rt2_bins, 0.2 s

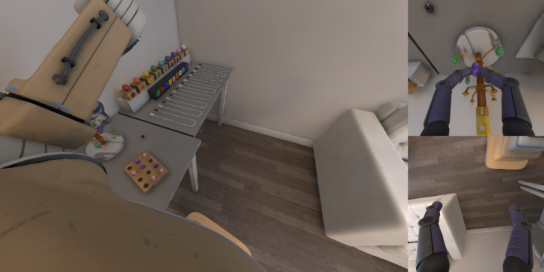R 339 -378 301, 0 0 -100, 0 100 0, 126, tips 0 -74 146, 0 74 147. L 189 637 160, -7 38 -92, -98 -18 0, 9, tips 0 12 144, 0 -14 145. Base. Head 32 50. Camera 86 38 587, 54 34 -77, 53 -85 0

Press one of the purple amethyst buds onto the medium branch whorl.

0 128 129 128 128 128 128 0 128 128 128 128 128 128 128 128 132 128 128 128 255 128 128 128 128 129 127 128 128 128 128 128
